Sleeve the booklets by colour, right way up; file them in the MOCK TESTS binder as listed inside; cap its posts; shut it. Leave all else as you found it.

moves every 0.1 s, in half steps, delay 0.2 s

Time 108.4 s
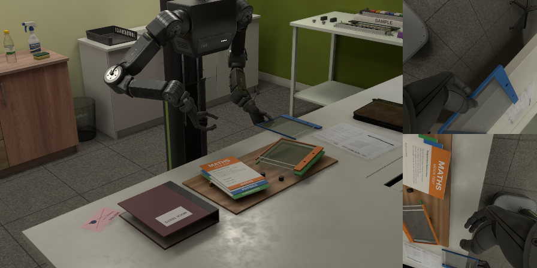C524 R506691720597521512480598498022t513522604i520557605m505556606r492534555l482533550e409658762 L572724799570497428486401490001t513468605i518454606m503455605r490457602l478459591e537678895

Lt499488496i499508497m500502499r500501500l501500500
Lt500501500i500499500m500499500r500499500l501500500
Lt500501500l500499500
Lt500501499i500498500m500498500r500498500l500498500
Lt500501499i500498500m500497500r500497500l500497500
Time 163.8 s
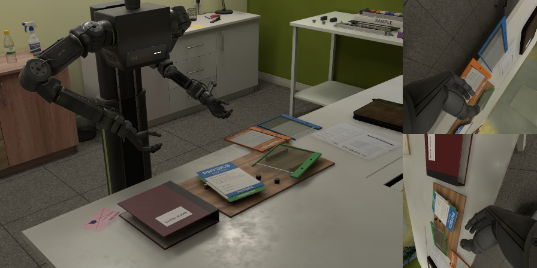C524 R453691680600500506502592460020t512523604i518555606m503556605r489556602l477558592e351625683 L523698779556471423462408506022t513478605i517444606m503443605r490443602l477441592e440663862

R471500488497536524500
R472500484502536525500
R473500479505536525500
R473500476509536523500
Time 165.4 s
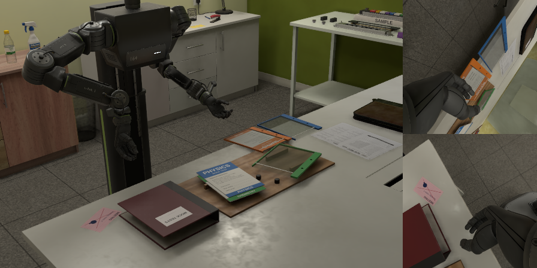C524 R432694658561554442442580514020t512523604i518555606m503556605r489556602l477558592e357618679 L522698779556471423461408506022t513478605i517444606m503443605r490443602l477441592e440663862

R479504460520538507500
R479504460519538506500
R479504458519540506500
R479504458517542504500e518492492
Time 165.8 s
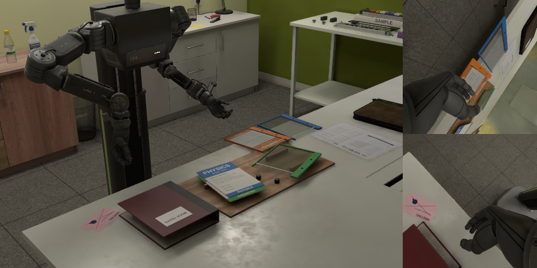C524 R428696651544564437445574538020t512523604i518555606m503556605r489556602l477558592e359617678 L523698779556471423461408506022t513478605i517444606m503443605r490443602l477441592e440663862

R479504458519542503500e521494491
R477504459519540503500e521494491
R480502462516536503500
R487502475510524504500
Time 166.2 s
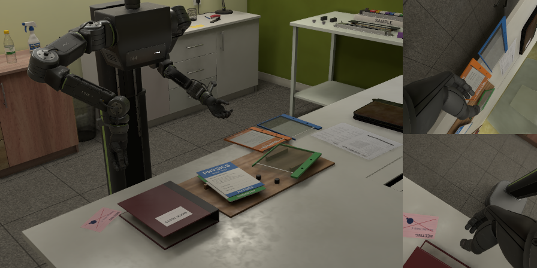C524 R423697643526573436456568559020t512523604i518555606m503556605r489556602l477558592e362616676 L523698779556471423461408506022t513478605i517444606m503443605r490443602l477441592e440663862

R494500489504512501500
hold
hold
R500498503
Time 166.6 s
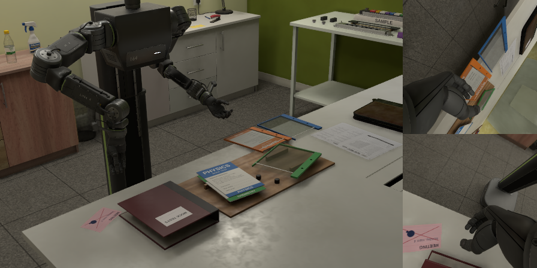C524 R421698639517577438464563569020t512523604i518555606m503556605r489556602l477558592e365616675 L523698778556471423461408506022t513478605i517444606m503443605r490443602l477441592e440664862

hold
hold
hold
R503498503 L502500504
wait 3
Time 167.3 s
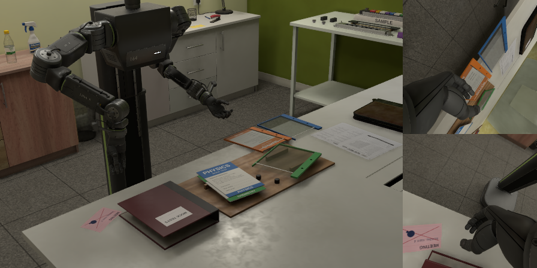C524 R421698639517577438464563569020t512523604i518555606m503556605r489556602l477558592e365616675 L523698779556471423461408506022t513478605i517444606m503443605r490443602l477441592e440664862

hold
B500504502
B502513507
R502496504 B503526513
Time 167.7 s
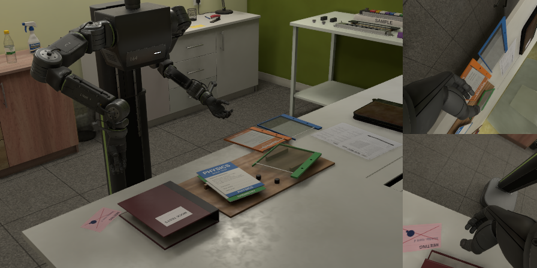C524 R421698639517577438464563569020t512523604i518555606m503556605r489556602l477558592e365616675 L523698779556471423461408506022t513478605i517444606m503443605r490443602l477441592e440663862

B504538520
B505548525
B506556529
B506561531
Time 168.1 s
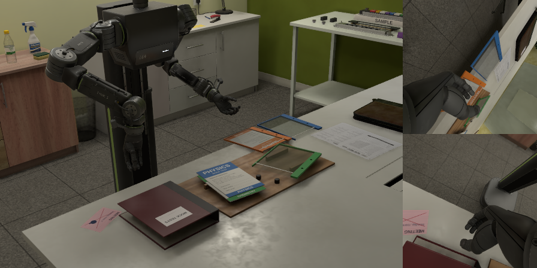C524 R439698646520577439460563567020t512523604i518555606m503556605r489556602l477558592e378616679 L534698791560471425461408505022t513478605i517444606m503443605r490443602l477441592e446664869

B506562532
B506560531
B506556529
B505549525
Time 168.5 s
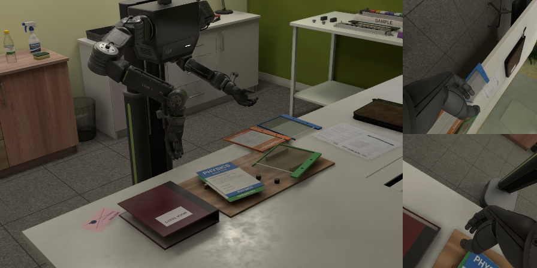C524 R475698665525577441454563563020t512523604i518555606m503556605r489556602l477558592e410616691 L556699818567471431461408501022t513478605i517444606m503443605r490443602l477441592e460663887

B504540521
B503528515
B502515508
hold
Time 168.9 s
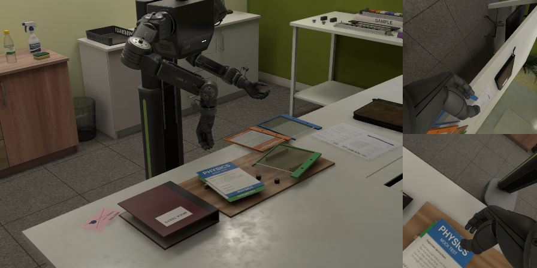C524 R501697682529577443450563559020t512523604i518555606m503556605r489556602l477558592e436616704 L571699840572471436461408498022t513478605i517444606m503443605r490443602l477441592e470663903

hold
hold
hold
hold
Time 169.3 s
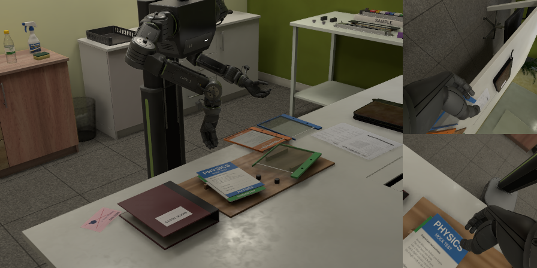C524 R503698683530577443449563559020t512523604i518555606m503556605r489556602l477558592e441616706 L571698842572471437461408498022t513478605i517444606m503443605r490443602l477441592e472663905

hold
hold
hold
R501526493
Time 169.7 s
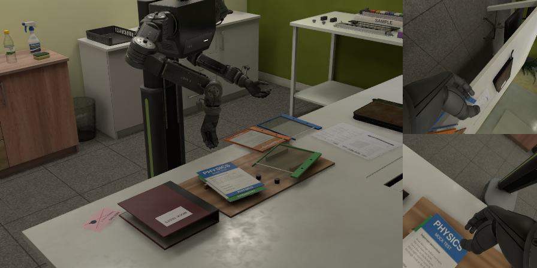C524 R504698683530577443449563559020t512523604i518555606m503556605r489556602l477558592e441616706 L572699842572471437461408498022t513478605i517444606m503443605r490443602l477441592e472663905

R505554488500502500500
R506574484
R507576482500502500500
R506566484
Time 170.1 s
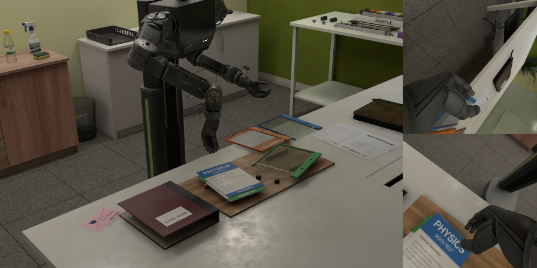C524 R504704681530577443450563559020t512523604i518555606m503556605r489556602l477558592e443617706 L572698842572471437461408498022t513478605i517444606m503443605r490443602l477441592e472663905

R503550487
R502536491
R502524494
R503514497
